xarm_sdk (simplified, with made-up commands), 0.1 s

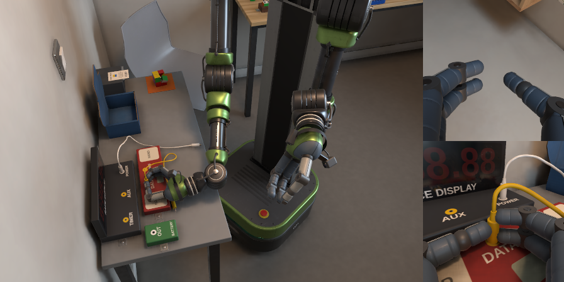R 608 -52 44, 45 -89 -7, -89 -45 11, 3, tips 0 -10 126, 12 10 130, -12 10 130. L 541 407 363, 85 20 -48, 25 65 71, 23, tips 0 20 145, 12 -19 147, -12 -19 147. Base. Camera 929 609 979, -47 -49 -73, -71 70 -2
right.set_servo_cartesian([607.6, -51.6, 44.0, 124.2, -82.5, -7.4])
right.set_gripper_position(21)
right.move_thumb(0.0, -10.4, 126.1)
right.move_index(11.5, 9.8, 129.7)
right.move_middle(-11.5, 9.6, 130.4)
left.set_servo_cartesian([540.6, 406.8, 363.3, 124.2, 30.5, 122.1])
left.set_gripper_position(152)
left.move_thumb(0.0, 20.2, 145.4)
left.move_index(11.5, -19.4, 146.8)
left.move_middle(-11.5, -19.4, 146.8)
base.move(0.0, 0.0, 0.0)

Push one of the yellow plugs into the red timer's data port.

right.set_servo_cartesian([606.6, -53.2, 28.4, 125.7, -81.7, -8.9])
right.set_gripper_position(0)
right.move_thumb(0.0, 3.5, 116.5)
right.move_index(11.5, -4.2, 121.7)
right.move_middle(-11.5, -5.4, 121.0)
left.set_servo_cartesian([542.1, 406.7, 362.5, 124.3, 30.4, 122.1])
left.move_thumb(0.0, 20.3, 145.2)
left.move_index(11.5, -19.3, 146.1)
left.move_middle(-11.5, -19.3, 146.1)
base.move(0.1, 0.0, 0.0)
